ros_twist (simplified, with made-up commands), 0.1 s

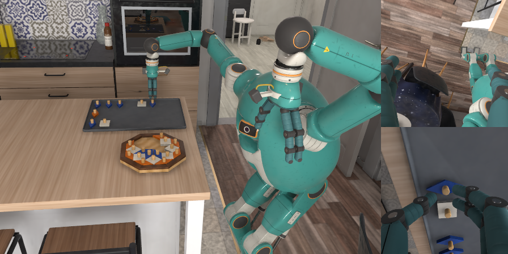R 396 -494 60, 1 5 -100, 26 97 6, 22, tips 0 -20 146, 12 19 147, -12 19 147. L 336 425 321, 0 0 -100, 0 -100 0, 126, tips 0 75 145, 12 -74 147, -12 -74 147. Base. Camera 752 968 702, -31 -82 -48, -94 34 3

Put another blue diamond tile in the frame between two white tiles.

right_twist: {linear: {x: 0.006, y: 0.008, z: -0.039}, angular: {x: 0.00, y: 0.00, z: 0.00}}
right_gripper: {position: 0.012}
right_thumb: {thumb_x: 0.000, thumb_y: 0.010, thumb_z: 0.000}
right_index: {index_x: 0.000, index_y: -0.010, index_z: 0.000}
right_middle: {middle_x: 0.000, middle_y: -0.010, middle_z: 0.000}
left_twist: {linear: {x: 0.000, y: 0.000, z: 0.000}, angular: {x: 0.00, y: 0.00, z: 0.00}}
left_gripper: {position: 0.126}
left_thumb: {thumb_x: 0.000, thumb_y: 0.000, thumb_z: 0.000}
left_index: {index_x: 0.000, index_y: 0.000, index_z: 0.000}
left_middle: {middle_x: 0.000, middle_y: 0.000, middle_z: 0.000}
cmd_vel: {linear: {x: 0.000, y: 0.000}, angular: {z: 0.00}}
